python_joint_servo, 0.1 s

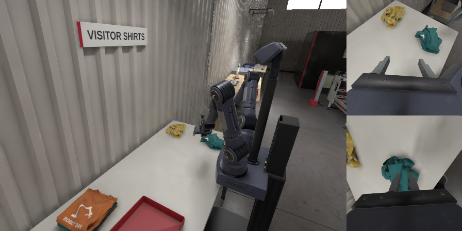R joints 53 13 -8 120 21 31 -10, 277 -459 151, 29 14 -95, -89 -31 -32, 23. L joints -27 20 3 139 -26 -9 -6, 344 -31 247, 38 -60 -70, -85 -53 0, 80. Torso joints 590. Base. Camera -26 1124 889, 42 -82 -39, -88 -47 4
right.servo_j([0.930, 0.221, -0.132, 2.093, 0.365, 0.539, -0.167])
right.gripper.move(0.023)
left.servo_j([-0.466, 0.353, 0.061, 2.423, -0.456, -0.165, -0.097])
left.gripper.move(0.080)
torso.move(0.590)
base.move(0.000, 0.000, 0.000)

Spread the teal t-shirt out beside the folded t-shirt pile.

right.servo_j([0.846, 0.228, -0.184, 2.131, 0.303, 0.432, 0.028])
